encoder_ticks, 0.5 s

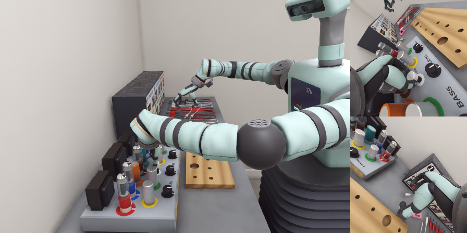R joints 64 74 -43 124 89 -98 93, 500 -234 181, 1 0 -100, 100 0 1, 33, tips 12 8 92, 12 71 93, 6 36 62. L joints 84 42 -70 65 132 -70 -32, 604 85 94, 0 0 -100, -16 99 0, 10, tips 11 -25 104, 12 -57 105, 5 -37 53. Torso joints 224. Base. Camera 498 717 494, 5 -94 -35, -100 -4 -3
2778,2892,1558,3462,3060,934,3105,33,12,8,92,12,71,93,6,36,62,2999,2531,1248,2787,3554,1257,1689,10,11,-25,104,12,-57,105,5,-37,53,224,0,0,2048

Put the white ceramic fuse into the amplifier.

2777,2894,1558,3464,3060,934,3106,32,13,9,91,12,71,93,6,36,62,2998,2496,1274,2721,3615,1159,1597,0,14,-32,102,14,-47,103,5,-38,53,224,0,0,2048
